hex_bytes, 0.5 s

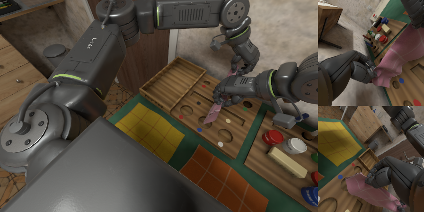R 187 320 216, 3 99 11, -82 -4 57, 0, tips 14 32 104, 16 42 100, 3 39 98, -10 50 103, -24 52 92. L 283 320 353, 14 98 16, -81 2 58, 0, tips 15 -33 103, 20 -45 102, 4 -43 101, -11 -51 102, -23 -52 92. Base. Head 34 57. Camera 1280, 0 84 54, 100 0 0

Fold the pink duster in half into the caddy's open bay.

8149D78CC7EE800879FFF80080080080080080080080080080080080080080080081C9A48A981B802858FFF800800800800800800800800800800800800800800800800800800800800
